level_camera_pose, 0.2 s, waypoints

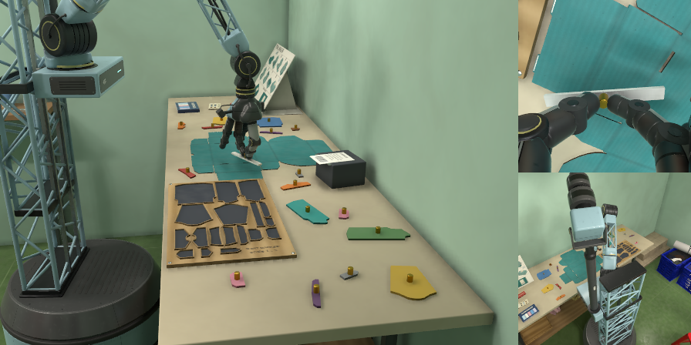R -42 525 1564, 0 100 0, -53 0 85, 7, tips 0 -17 175, 30 102 174, 0 12 178, -30 102 174. Base. Camera 582, 0 36 93, 100 0 0
R489631641500600500447500585007t500500500i500500500m500500500r500500500 B500500500

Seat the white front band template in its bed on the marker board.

R494631597500600500470500595000t500509497i500506495m500486494r500506495
